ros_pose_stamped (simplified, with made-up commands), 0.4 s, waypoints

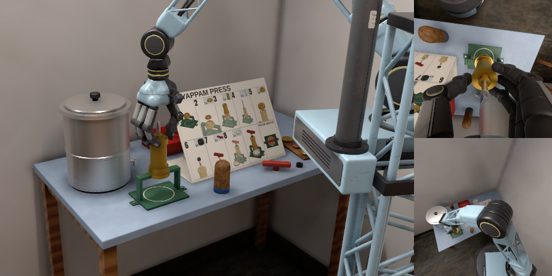R 411 553 203, 0 -1 -100, -48 88 0, 52, tips 0 -35 176, 30 26 176, 0 40 179, -30 26 176. Camera -955 686 768, 90 -18 -38, -19 -98 3
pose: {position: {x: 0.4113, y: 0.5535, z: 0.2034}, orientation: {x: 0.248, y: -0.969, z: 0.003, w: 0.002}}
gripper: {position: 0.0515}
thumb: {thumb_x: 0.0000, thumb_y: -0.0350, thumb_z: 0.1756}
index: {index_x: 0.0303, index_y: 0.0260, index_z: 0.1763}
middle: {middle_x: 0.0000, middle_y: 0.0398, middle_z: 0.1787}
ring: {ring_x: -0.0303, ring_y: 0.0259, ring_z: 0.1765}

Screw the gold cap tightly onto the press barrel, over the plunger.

pose: {position: {x: 0.4108, y: 0.5560, z: 0.2051}, orientation: {x: -0.082, y: -0.997, z: 0.001, w: 0.000}}
gripper: {position: 0.0376}
thumb: {thumb_x: 0.0000, thumb_y: -0.0188, thumb_z: 0.1711}
index: {index_x: 0.0303, index_y: 0.0238, index_z: 0.1761}
middle: {middle_x: 0.0000, middle_y: 0.0224, middle_z: 0.1752}
ring: {ring_x: -0.0303, ring_y: 0.0245, ring_z: 0.1761}
